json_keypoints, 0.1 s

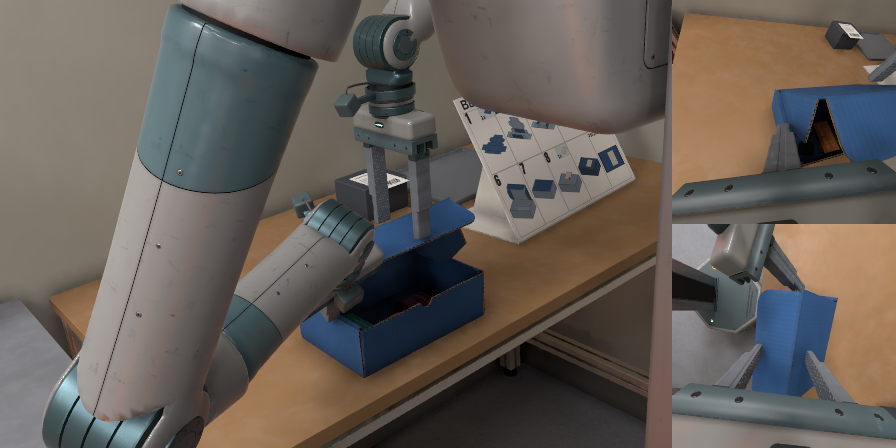R 486 -87 975, -1 0 -100, 100 5 -1, 80. L 492 47 875, 63 -26 -73, -6 -95 29, 0. Base. Camera -343 500 1402, 80 -46 -38, -53 -84 -10
{"right": {"points": [486.5, -86.6, 1095.5, 435.9, -89.1, 975.8, 535.7, -84.5, 975.2]}, "left": {"points": [416.6, 78.3, 963.1, 491.5, 37.0, 878.3, 492.8, 56.1, 872.5]}, "base": [0.0, 0.0, 0.000]}

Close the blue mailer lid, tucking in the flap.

{"right": {"points": [475.3, -88.1, 1075.5, 435.2, -89.8, 951.9, 534.4, -85.2, 959.8]}, "left": {"points": [415.7, 78.5, 955.6, 490.1, 36.3, 870.8, 491.4, 55.4, 864.8]}, "base": [0.1, 0.2, 0.000]}
